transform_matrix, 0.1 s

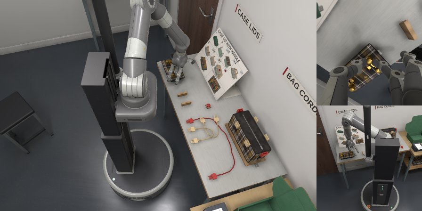R 317 420 899, 0 0 -100, -48 -88 0, 12, tips 0 -18 175, 30 95 177, 0 17 178, -30 99 175. Base. Camera 189 -691 2164, -1 54 -84, 100 1 -1
matrix: 0.876 -0.482 -0.001 0.317 -0.482 -0.876 0.003 0.420 -0.002 -0.002 -1.000 0.899; gripper: 0.012; thumb: 0.000 -0.018 0.175; index: 0.030 0.095 0.177; middle: 0.000 0.017 0.178; ring: -0.030 0.099 0.175
base: 0.000 0.000 0.000

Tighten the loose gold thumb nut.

matrix: 0.806 -0.592 -0.001 0.317 -0.592 -0.806 0.003 0.420 -0.002 -0.002 -1.000 0.899; gripper: 0.000; thumb: 0.000 -0.014 0.174; index: 0.030 0.094 0.177; middle: 0.000 0.008 0.175
